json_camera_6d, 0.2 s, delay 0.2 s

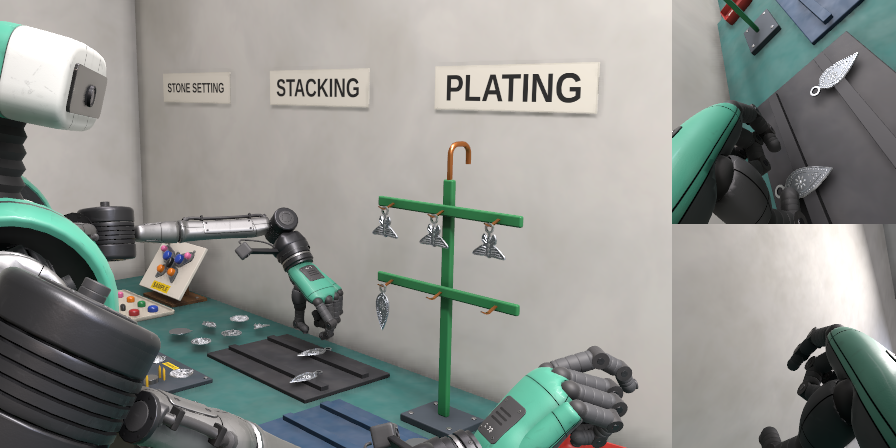R 248 177 708, 93 26 28, 30 -95 -11, 39, tips 15 9 115, 15 84 116, 7 43 74, -10 41 66, -21 39 59. L -39 210 1475, 5 98 19, -65 -12 76, 22, tips 16 -21 107, 17 -73 107, 6 -43 75, -10 -40 67, -22 -39 60. Base. Camera 497, 0 -99 -17
{"right": {"position": [0.248, 0.177, 0.708], "rotation": [-0.235, -0.181, 0.955, 0.298, -0.949, -0.107], "gripper": 0.039, "thumb": [0.015, 0.009, 0.115], "index": [0.015, 0.084, 0.116], "middle": [0.007, 0.043, 0.074], "ring": [-0.010, 0.041, 0.066], "little": [-0.021, 0.039, 0.059]}, "left": {"position": [-0.039, 0.210, 1.475], "rotation": [-0.762, 0.162, -0.626, -0.645, -0.115, 0.755], "gripper": 0.022, "thumb": [0.016, -0.021, 0.107], "index": [0.017, -0.073, 0.107], "middle": [0.006, -0.043, 0.075], "ring": [-0.010, -0.040, 0.067], "little": [-0.022, -0.039, 0.060]}, "base": [0.000, 0.000, 0.000]}

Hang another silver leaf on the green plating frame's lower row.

{"right": {"position": [0.248, 0.177, 0.708], "rotation": [-0.235, -0.181, 0.955, 0.298, -0.949, -0.107], "gripper": 0.039, "thumb": [0.015, 0.010, 0.115], "index": [0.015, 0.084, 0.116], "middle": [0.007, 0.043, 0.074], "ring": [-0.010, 0.040, 0.065], "little": [-0.021, 0.039, 0.059]}, "left": {"position": [-0.037, 0.232, 1.485], "rotation": [-0.823, 0.145, -0.550, -0.567, -0.133, 0.813], "gripper": 0.022, "thumb": [0.016, -0.021, 0.107], "index": [0.017, -0.072, 0.108], "middle": [0.006, -0.043, 0.075], "ring": [-0.010, -0.040, 0.067], "little": [-0.021, -0.038, 0.059]}, "base": [0.000, 0.000, 0.000]}
